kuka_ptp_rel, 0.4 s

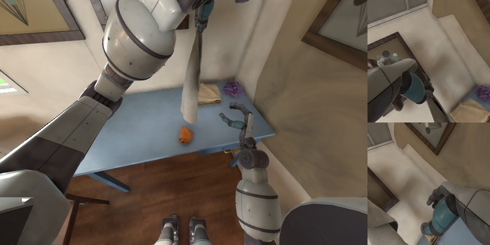R joints -13 3 9 132 30 -20 54, 534 -223 1085, 78 62 -9, 63 -74 24, 57, tips 21 19 153, 30 97 155, 5 97 155. L joints 75 15 -44 125 15 -106 49, 626 -59 1419, 55 -9 -83, -82 12 -56, 0, tips 20 -47 154, 30 -59 154, 5 -63 155. Torso joints 569. Base. Head 0 52. Camera 101 3 1542, 61 0 -79, 0 -100 0

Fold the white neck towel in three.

R: PTP_REL {A1 -0.89, A2 6.11, A3 -3.52, A4 0.03, A5 -17.10, A6 2.40, A7 20.14}
R: GRIP(57.5)
L: PTP_REL {A1 -0.39, A2 0.39, A3 0.23, A4 0.27, A5 0.18, A6 0.18, A7 0.00}
